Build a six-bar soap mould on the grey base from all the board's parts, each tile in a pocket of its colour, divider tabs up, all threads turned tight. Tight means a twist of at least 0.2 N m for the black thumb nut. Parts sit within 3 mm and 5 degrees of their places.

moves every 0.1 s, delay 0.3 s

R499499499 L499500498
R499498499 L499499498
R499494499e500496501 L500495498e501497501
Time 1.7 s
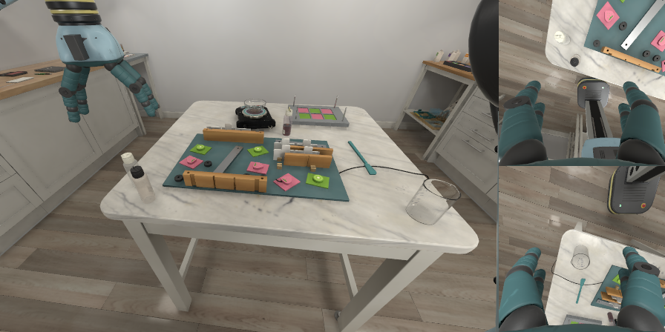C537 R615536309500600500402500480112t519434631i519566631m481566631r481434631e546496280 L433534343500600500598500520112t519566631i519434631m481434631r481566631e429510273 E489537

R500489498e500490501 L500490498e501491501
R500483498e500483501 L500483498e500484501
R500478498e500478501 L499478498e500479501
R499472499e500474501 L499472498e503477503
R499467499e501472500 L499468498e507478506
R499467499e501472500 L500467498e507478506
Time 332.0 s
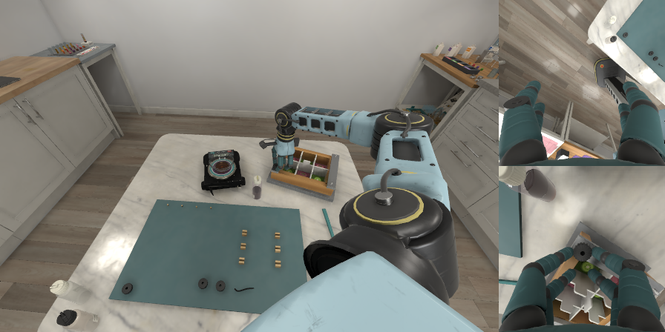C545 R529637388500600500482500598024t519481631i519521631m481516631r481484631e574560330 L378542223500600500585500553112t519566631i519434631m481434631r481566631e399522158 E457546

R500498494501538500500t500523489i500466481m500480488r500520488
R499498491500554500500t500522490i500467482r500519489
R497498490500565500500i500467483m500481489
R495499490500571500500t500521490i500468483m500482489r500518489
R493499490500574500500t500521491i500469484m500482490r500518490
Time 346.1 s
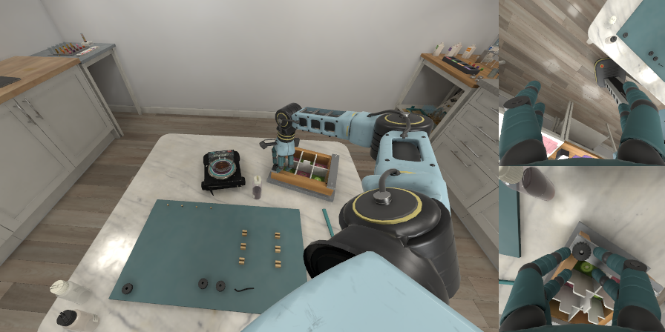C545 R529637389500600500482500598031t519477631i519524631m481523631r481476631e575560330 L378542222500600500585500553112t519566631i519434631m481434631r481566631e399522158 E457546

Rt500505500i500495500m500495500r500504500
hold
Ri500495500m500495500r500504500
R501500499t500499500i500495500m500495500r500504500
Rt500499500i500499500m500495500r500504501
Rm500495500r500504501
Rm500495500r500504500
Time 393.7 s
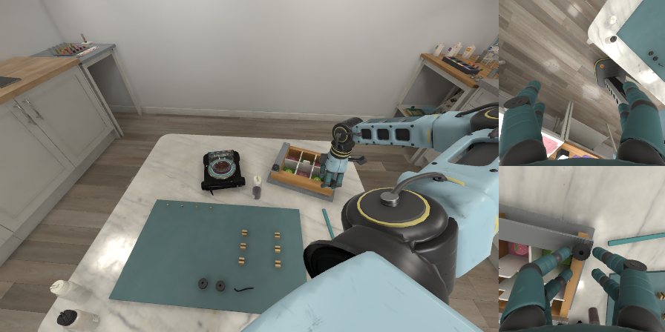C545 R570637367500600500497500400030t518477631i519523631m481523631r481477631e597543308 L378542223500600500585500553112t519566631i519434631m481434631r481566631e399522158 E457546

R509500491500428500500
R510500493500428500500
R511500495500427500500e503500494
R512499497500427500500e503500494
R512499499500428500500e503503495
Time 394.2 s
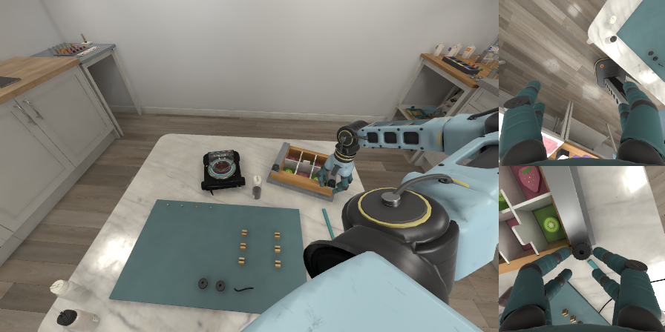C545 R572637363500600500584500446031t518477631i519523631m481523631r481477631e598541304 L378542223500600500585500553112t519566631i519434631m481434631r481566631e399522158 E457546

R512499501500428500500
R510500504500428500500
R509500506500427500500
R507500508500427500500e499504503
R506499509500431500500e499505503
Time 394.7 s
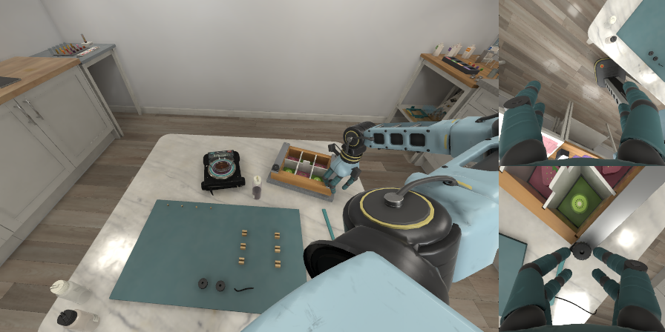C545 R576637363500600500589500545031t518477631i519523631m481523631r481477631e599541302 L378542223500600500585500553112t519566631i519434631m481434631r481566631e399522158 E457546

R504499506500451500500e499504503
R502499503500473500500e500504501
hold
hold
hold
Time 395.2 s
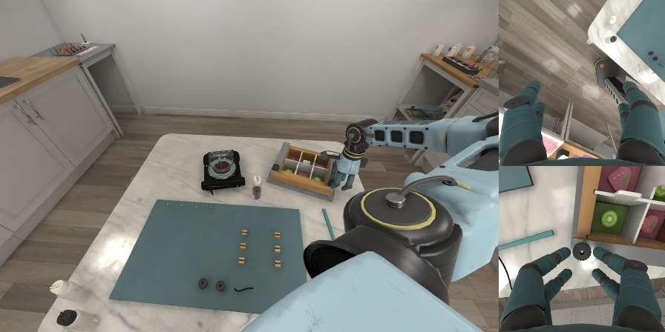C545 R579637366500600500520500598031t518477631i519523631m481523631r481477631e599543303 L378542223500600500585500553112t519566631i519434631m481434631r481566631e399522158 E457546

hold
Rt500505500i500496500m500496500r500505500
hold
Rt500506500i500496500m500496500r500505500
Rt500505500i500496500m500496500r500505500
Rt500501500i500501500m500496500
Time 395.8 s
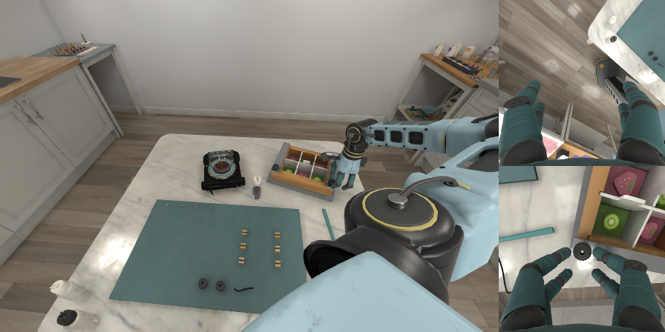C545 R579637366500600500515500599027t518479631i519522631m481522631r481479631e599543303 L378542223500600500585500553112t519566631i519434631m481434631r481566631e399522158 E457546

Rt500502499i500499500m500499500r500501500
Rt500511496i500485495m500487495r500513495
Rt500519492i500472488m500476489r500524488
R500500498500507500500t500522490i500468484m500472485r500528484
R499499496500520500500t500520491i500471486m500484491r500517490
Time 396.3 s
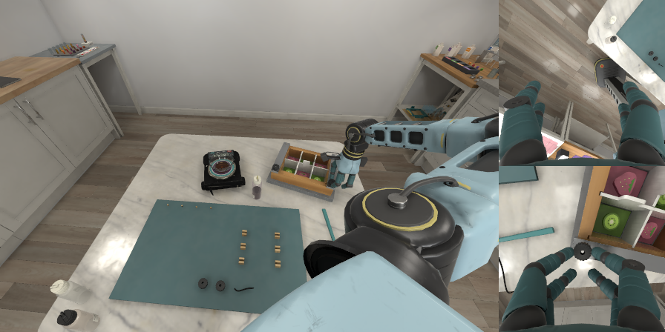C545 R579637366500600500515500599023t518482631i519521631m481517631r481484631e599543303 L378542223500600500585500553112t519566631i519434631m481434631r481566631e399522158 E457546

R498499494501538500500t500517492i500474488m500488493r500512493
R496499492501554500500t500515494i500476490m500490495r500510495
R494499491500566500500i500478490m500492496r500509495
R492499492500571500500t500514494i500479491r500508496e501497497
R491500493500574500500m500493496e500500500
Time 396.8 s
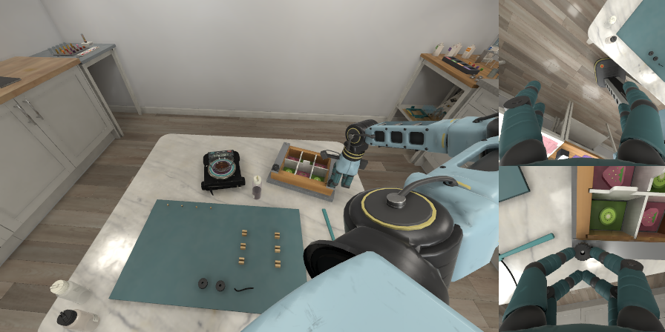C545 R578637365500600500540500592019t518484631i519519631m481506627r481495626e599543303 L378542223500600500585500553112t519566631i519434631m481434631r481566631e399522158 E457546

R490500495500574500500t500514495
R489500497500574501500
R489499500500574501500
R489499502500574500500e498503505
R490500504500574500500
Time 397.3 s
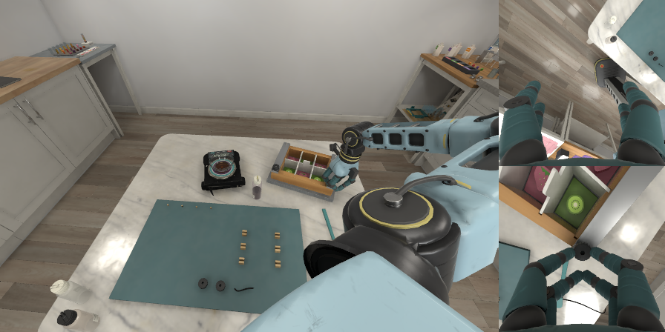C545 R575637363500600500599500514020t518483631i519519631m481507627r481495627e599541303 L378542223500600500585500553112t519566631i519434631m481434631r481566631e399522158 E457546

R492500506500574500500
R493499508501574500500
R495499509501574500500
R498500510500574500500e496504508
R500500510500574500500e497505506
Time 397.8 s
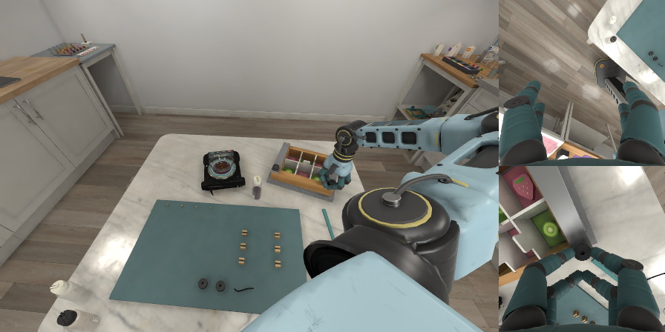C545 R571637365500600500561500421020t518483631i519519631m481507627r481495627e598542305 L378542223500600500585500553112t519566631i519434631m481434631r481566631e399522158 E457546

R502499510500575500500e497505506
R504499509500574500500e497505506
R506499508500574500500
R508500506500574500500
R510499504501574500500
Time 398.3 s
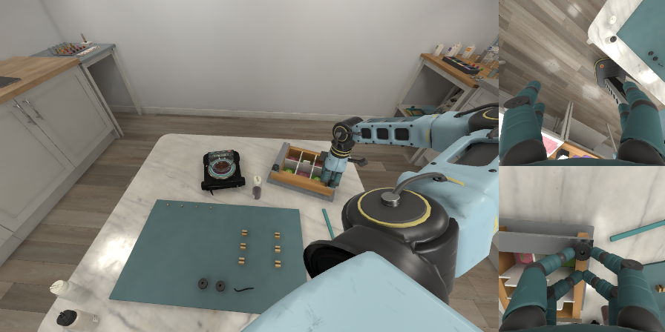C545 R570637369500600500461500408020t518483631i519519631m481507627r481495627e596543308 L378542223500600500585500553112t519566631i519434631m481434631r481566631e399522158 E457546

R511499502501574500500
R511499500500574500500e501499498
R511499498500574500500e502498496
R511500495500574500500e502499497
R508499495500562500500
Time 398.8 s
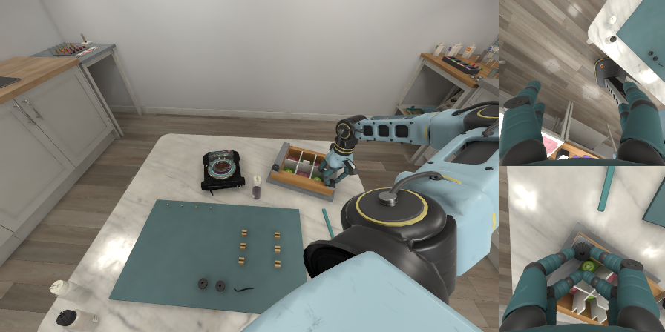C545 R574637372500600500401500489020t518483631i519519631m481507627r481495627e595543309 L378542223500600500585500553112t519566631i519434631m481434631r481566631e399522158 E457546

R505499496501539500500
R502499498501519500500
hold
hold
hold
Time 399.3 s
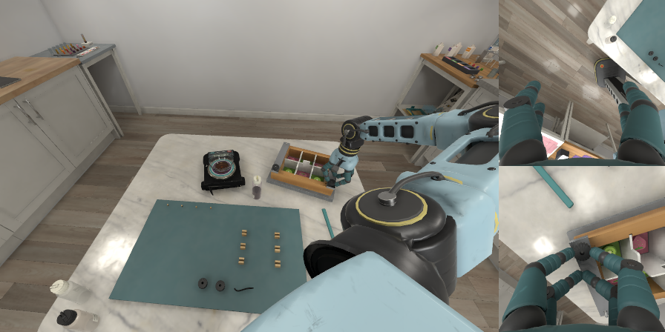C545 R577637371500600500426500567020t518483631i519518631m481507627r481495627e596542308 L378542223500600500585500553112t519566631i519434631m481434631r481566631e399522158 E457546

R499500500500497500500t501511496i499485494m500495497r500505497
R499500500500491500500t500504499i500495498m500498499r500502499
R497500502500478500500t500499500i500501500m500501500r500499500
R494499503500463500500t500497500i500503500m500503500r500497500
R492500503500448500500t500495500i500505500m500505501r500495501
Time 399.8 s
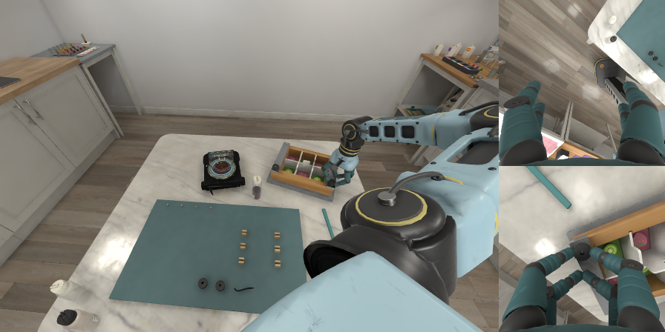C545 R577637371500600500427500569020t518483631i519519631m481507627r481495627e596542308 L378542223500600500585500553112t519566631i519434631m481434631r481566631e399522158 E457546

R490500502500437500500t500495499i500506500m500510502r500488502
R490499500500431500500t500496499i500502500m500511503r500487503e499505503
R489499498500428500500t500499500m500510503r500489503e500504501
R489499495500428500500m500507502r500493502e501503499
R490499493500428500500r500496501e501502499
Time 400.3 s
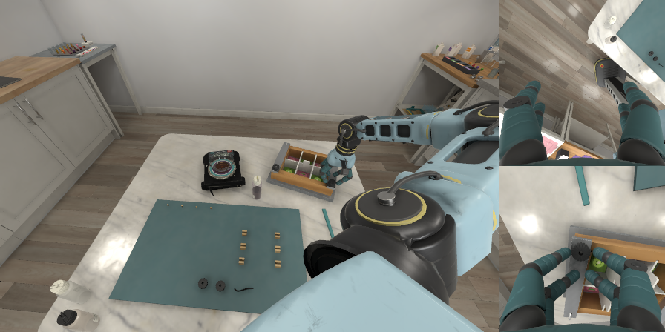C545 R575637372500600500401500512032t518477631i519524631m481514628r481487628e596543309 L378542223500600500585500553112t519566631i519434631m481434631r481566631e399522158 E457546

R492499491500428500500r500497501
R493499490500428500500
R495500489500428500500
R498500488501428500500
R500499488500427500500e505498491
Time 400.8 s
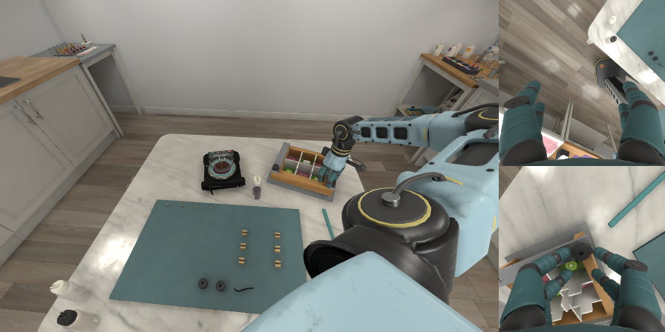C545 R571637370500600500439500421032t518476631i519524631m481522630r481477631e596544309 L378542223500600500585500553112t519566631i519434631m481434631r481566631e399522158 E457546

R502499487500427500500
R504499488500428500500
R507500489500428500500
R509500491500428500500
R510499493500427500500e504499492
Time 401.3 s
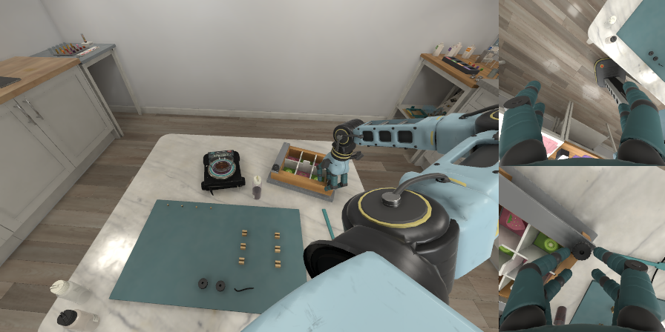C545 R570637366500600500537500407032t518476631i519524631m481522630r481477631e597542306 L378542223500600500585500553112t519566631i519434631m481434631r481566631e399522158 E457546

R511499495500427500500e504500492
R511499497500428500500e503501494
R512500499500428500500e502501496
R511499502500428500500e501501498
R510499504500427500500e501503499
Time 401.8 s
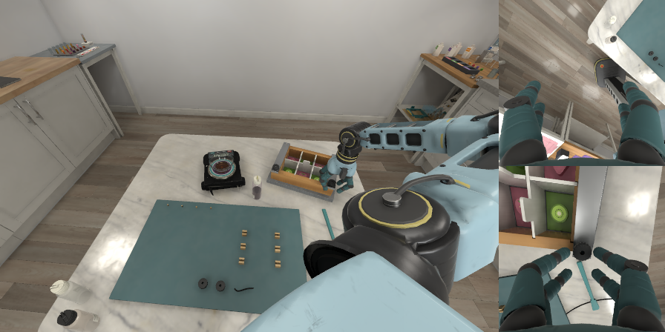C545 R573637363500600500599500485032t518476631i519524631m481523630r481477631e599541303 L378542223500600500585500553112t519566631i519434631m481434631r481566631e399522158 E457546

R510499506500427500500e500503501
R508500508500427500500e499506504
R506500508500432500500
R504500506500451500500
R502499503500473500500
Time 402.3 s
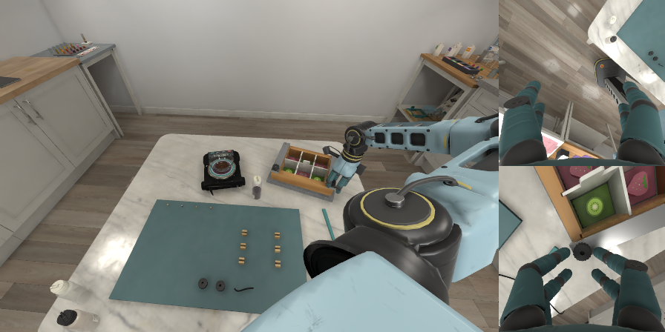C545 R578637364500600500564500577032t518476631i519524631m481523630r481477631e599542302 L378542223500600500585500553112t519566631i519434631m481434631r481566631e399522158 E457546

hold
hold
hold
hold
Rt500505500i500496500m500496500r500505500
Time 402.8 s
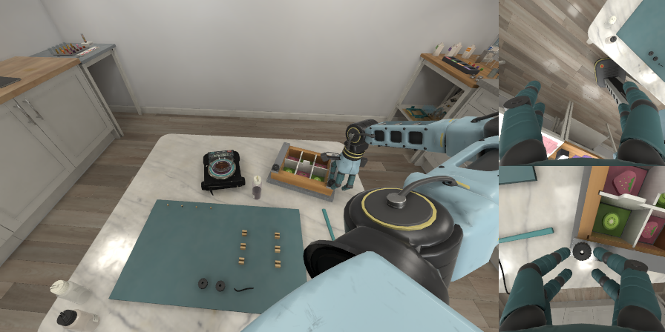C545 R579637366500600500515500599032t518476631i519524631m481523630r481477631e599543304 L378542223500600500585500553112t519566631i519434631m481434631r481566631e399522158 E457546

hold
Rt500505500i500496500r500505500
Rt500505500i500496500m500496500r500505500
Rt501500500i500496500
Rt500501500i500499500m500501501r500501500
Rt500510496i500486495m500488496r500513495
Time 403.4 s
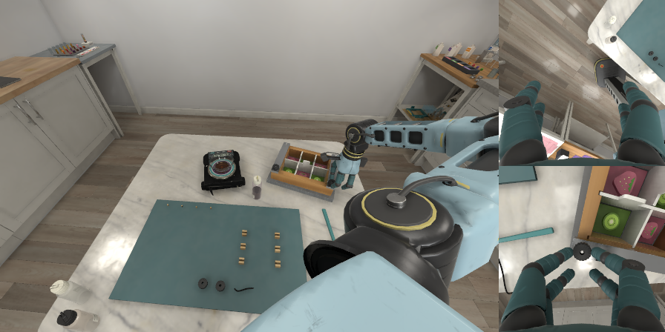C545 R579637367500600500515500599024t518481631i519520631m481519630r481482631e599543304 L378542223500600500585500553112t519566631i519434631m481434631r481566631e399522158 E457546

Rt500519492i500473488m500475488r500526487
Rt500524488i500466481m500469482r500531481
Rt500521490i500469483m500480488r500519488
R500499498501507500500t500521491i500470484m500483490r500517490
R499499496501520500500t500520492i500471486m500484491r500516491
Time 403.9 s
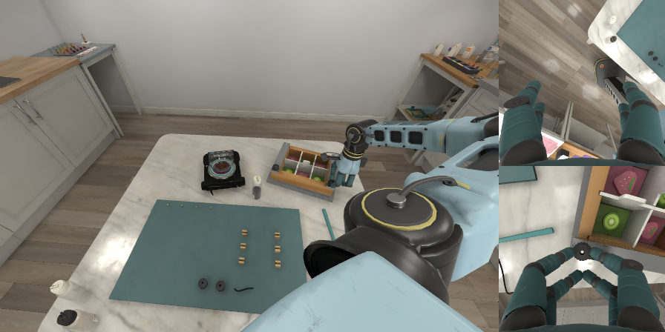C545 R579637366500600500515500599019t519483630i519518631m481507627r481496627e599543304 L378542223500600500585500553112t519566631i519434631m481434631r481566631e399522158 E457546

R497499494500538500500t500519492r500515491
R496499492500554500500i500472486m500485492e501497497
R494499491500566500500t500518492i500473487r500514492e501497497
R492499491500571500500t500518493m500486493e501497497
R490499493500573500500i500474488r500513493e500499500
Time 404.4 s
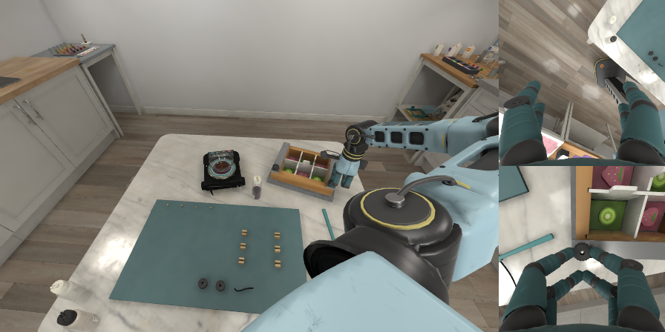C545 R578637365500600500541500591019t519483630i519518631m481506627r481496626e599542303 L378542223500600500585500553112t519566631i519434631m481434631r481566631e399522158 E457546

R489499495500574500500e500499500
R489499498500574500500t500517493m500487493
R489499500501574500500i500475489m500488494r500512494
R489499502501574500500t500516494m500489494r500511494
R490499504501574501500i500476489
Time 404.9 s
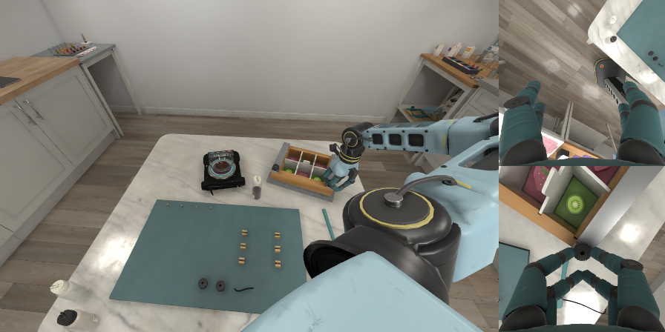C545 R575637363500600500599500514019t518483630i519518631m481506627r481495627e599542303 L378542223500600500585500553112t519566631i519434631m481434631r481566631e399522158 E457546

R491499506500574501500t500515494e497504507
R493499508500574501500i500477490m500490495r500510495e497506507
R495499509500574500500e497507507
R498499510500574500500
R500499510500574500500
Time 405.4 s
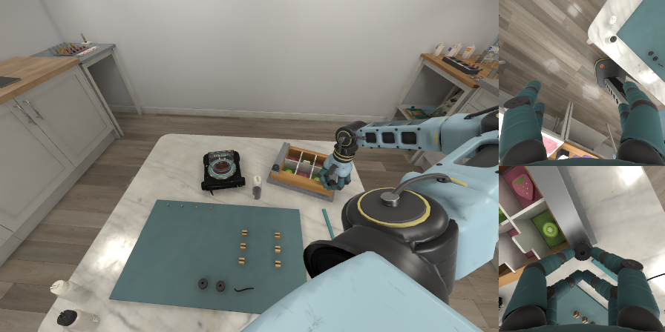C545 R570637365500600500561500421019t518483630i519519631m481506627r481495627e598541305 L378542223500600500585500553112t519566631i519434631m481434631r481566631e399522158 E457546

R502499510501575500500
R504499509501574500500
R507499508500574500500
R508499506500574500500e499502502
R510499504500574500500e500504501
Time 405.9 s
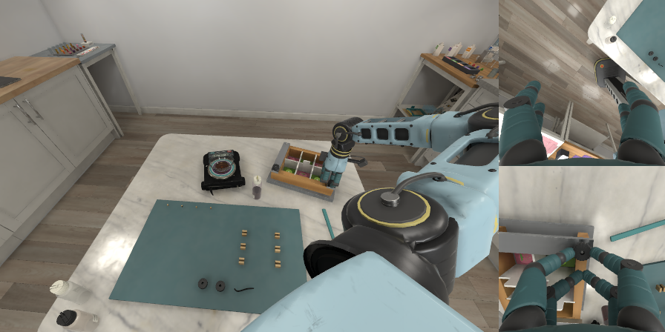C545 R570637369500600500460500408019t518483631i519518631m481507627r481495627e596543308 L378542223500600500585500553112t519566631i519434631m481434631r481566631e399522158 E457546

R510499502500574500500
R511499500500574500500
R511499497500574500500
R510499495500574500500
R508499495500562500500
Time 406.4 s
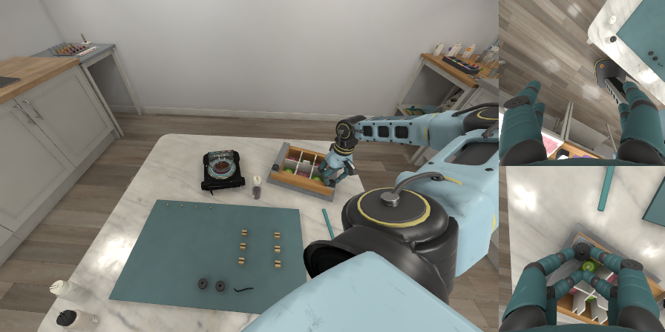C545 R574637372500600500401500489019t518483631i519518631m481507627r481495627e595544309 L378542223500600500585500553112t519566631i519434631m481434631r481566631e399522158 E457546

R505499496500539500500
hold
Rt501514495m500491495
hold
hold
